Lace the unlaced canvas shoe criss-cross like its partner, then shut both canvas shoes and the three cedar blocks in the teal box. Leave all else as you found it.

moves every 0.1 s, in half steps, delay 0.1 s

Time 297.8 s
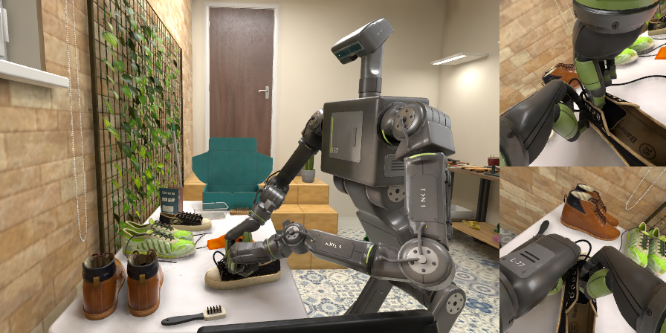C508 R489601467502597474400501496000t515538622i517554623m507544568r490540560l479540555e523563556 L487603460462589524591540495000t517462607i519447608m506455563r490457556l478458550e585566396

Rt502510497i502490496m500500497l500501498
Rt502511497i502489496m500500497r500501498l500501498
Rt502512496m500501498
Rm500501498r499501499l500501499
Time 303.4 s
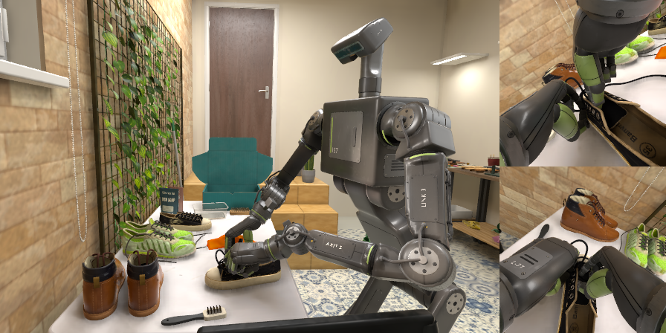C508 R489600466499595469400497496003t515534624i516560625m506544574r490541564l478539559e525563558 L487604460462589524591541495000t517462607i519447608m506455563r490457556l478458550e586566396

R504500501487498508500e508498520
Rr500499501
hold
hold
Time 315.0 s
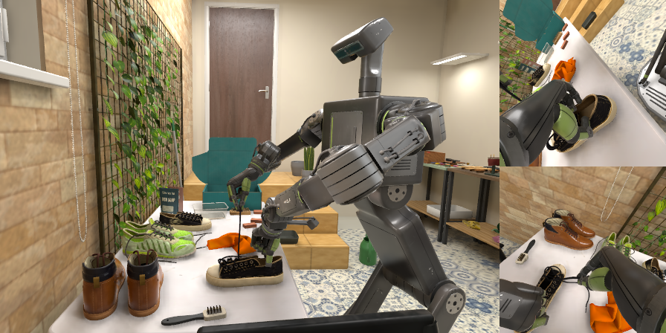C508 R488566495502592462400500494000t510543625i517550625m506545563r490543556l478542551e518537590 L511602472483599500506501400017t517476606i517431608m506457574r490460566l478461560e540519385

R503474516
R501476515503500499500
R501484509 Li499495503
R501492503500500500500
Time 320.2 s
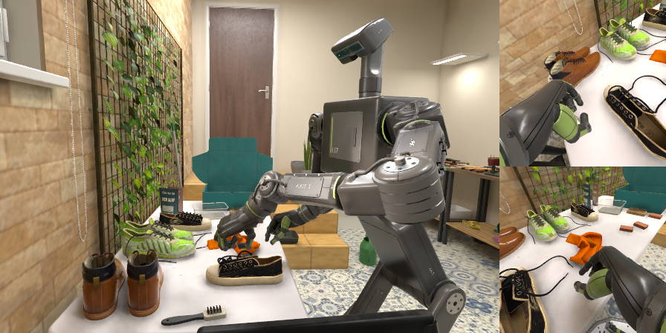C508 R516597506445577467448500585006t515532624i515561625m506544574r490540566l478540559e568570574 L488581445503597526599500489007t517469607i518437608m506457574r490460566l479461560e559523370

Lt501503504i499496506
Lt501513513i497483515
Lt501527517i496468516
Lt499536512i498464508
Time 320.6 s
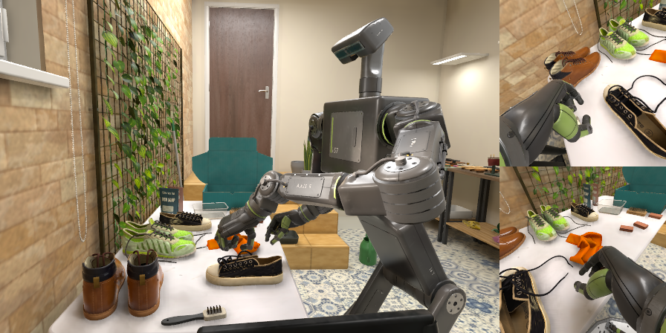C508 R516597506445577467448500585006t515532624i515561625m507544574r490540566l479539559e568570574 L488581445503597526599500488020t518476615i516426620m506457574r490460566l479461560e559523370

Lt499528505i500476501
Lt498517500
Lt498507499
Lt498503499i501499500
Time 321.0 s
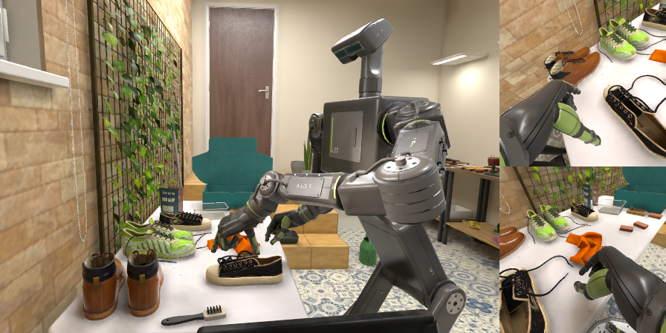C508 R516597506445577467448500585006t515532624i515561625m507544574r490540566l479539559e568570574 L489581445503597526599500488070t516511624i515395624m506457574r490460566l479461560e559523370

hold
Rt499496501i499507501
Rt500483503i499521503
Rt500467501i499535500
Rt500462498i500536497
Rt500472496i501524496
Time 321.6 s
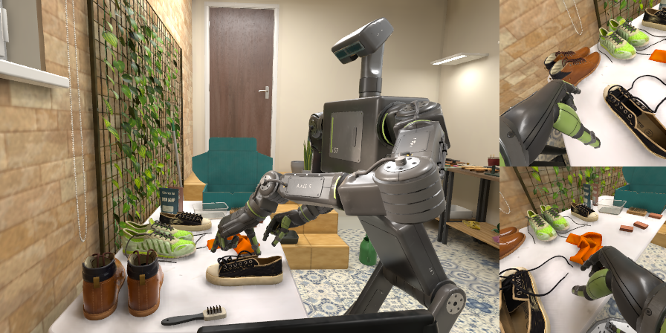C508 R516597506445577467448500585032t515516627i514582628m507544574r490540566l479539559e568570574 L488581445503597526599500488072t515512623i516394624m506457574r490460566l479461560e559523370

hold
hold
hold
hold
hold
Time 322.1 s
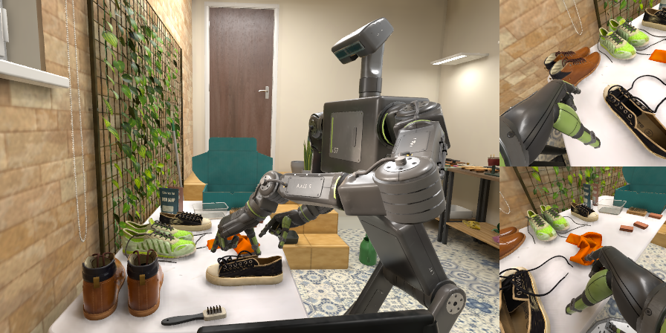C508 R516597506445577467448500585071t515488623i515604624m506544574r490540566l479539559e568570574 L488581445503597526599500488072t515512623i516394624m506457574r490460566l479461560e559523370

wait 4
R499498502500496500500t500502501i500499501 Lt500499500i500501500
R486494504510474495500t501515501i500488501e495486528 Lt499489501i499511501
R473488506522448493500e471470554 Lt499488501i499512501
R468486508527436490500t500511500i500486495e441458569 Lt500486500i500512500
R468486508529434491500t500506496i500488488e422448568 Lt500488500i500512500
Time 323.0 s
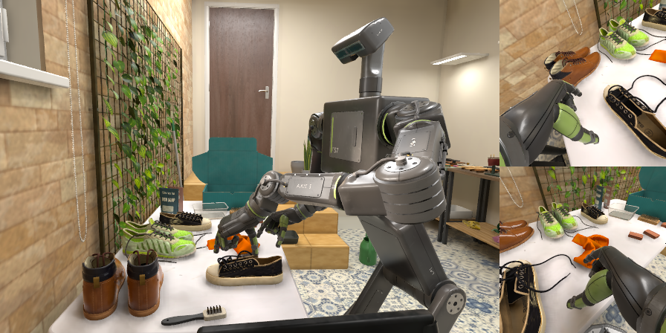C508 R513597506455581463432496573054t516500625i515594625m506544574r490540566l479539559e565567580 L489581445503597526599500488058t515503624i515405625m506457574r490460566l479461560e559523370

R468486506529432491500t500510489i501487483 Lt500487500i500513500
R469486504527434490500t501512483i501490487 Lt500486500i500513500
R467488504527434490500i501490494 Lt500488500i500512500
R467490504527434490500t501510492i501490499 Lt500490500i500512500
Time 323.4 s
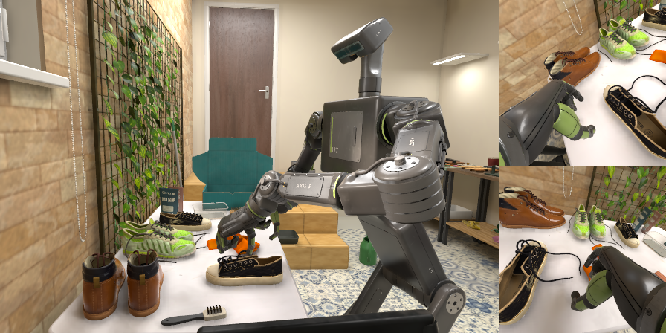C508 R506595508480592465405491530033t516513615i516577609m506544574r490540566l479539559e548554593 L488581445503597526599500488035t515488624i515420625m506457574r490460566l479461560e559523370

R468496502527434490500t500510497i501488500 Lt500491500i500512500
R468500502527434490500t501511499i501495500 Lt500492500i500512500
R471506505515432493500t501509500i501495500 Lt500491500i500505500
R473510506504430493500t501506500 Lt500494500i500503500
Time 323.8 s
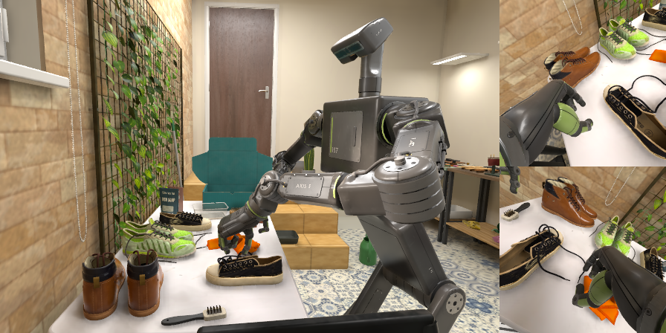C508 R499594509502598480402498481015t517524607i517565608m506543574r490540566l479539559e534540599 L488581445503597526599500488016t515476624i515434625m506457574r490460566l479461560e559523370

R475514506499432491500t500502500i500499500 Lt501497499i501505499m500500499r500499500l500500499
R475516506494436492500t499497499i500496499m500500499r500500499 Lt500497500i500502500m499500500l500501500
R475518504494442494500t500501500i500499500m499500500r501500500 Lt500498499i500503499m500500499l500501500
R476518502494448494500t500501499i500497499m500500499r500500499 Lt500501500i500499500m500500501l500500501
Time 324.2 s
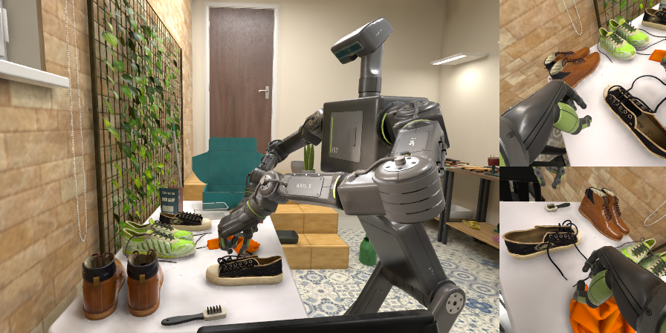C508 R494597510517597485424503436009t517529607i518563608m506543574r490540566l479539559e527528603 L488581446503597526599500488007t515470624i516439625m506457574r490460566l479461559e559523370

R478518503496450494500t501501500i500501500m500500501r500500501 Lt500499500i500502500m501500500l500499500
R478520503496448494500t500501500r499500500 Lt501495499i501505499m500500499r500500499l500499499
R480520502496448494500t500501500 Lt501490498i502510497m500500497r500500497l501500497
R478518501496444494500 Lt500501500i500499500m499500500r500501500l501500500
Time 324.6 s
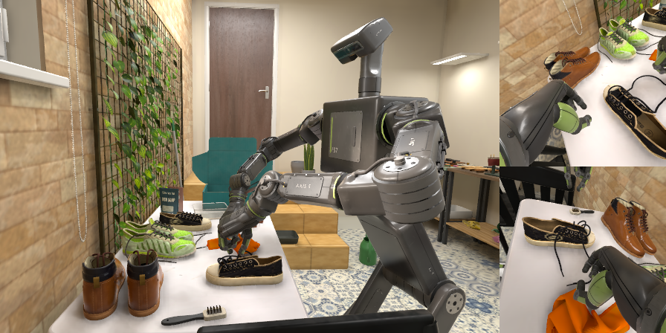C508 R488601511526596490453504412008t518530606i518562608m506543574r490540566l479539559e520526599 L488581445503597526599500488004t515468624i516441625m507457574r490459566l479461559e559523370

R474520502494438494500t500501500 Lt499503502i499494502r500500501l500500501
R475520500494438494500e454532431 Lt499505502m500500502r500500502
R485512499495460496500 Ll500500501
hold
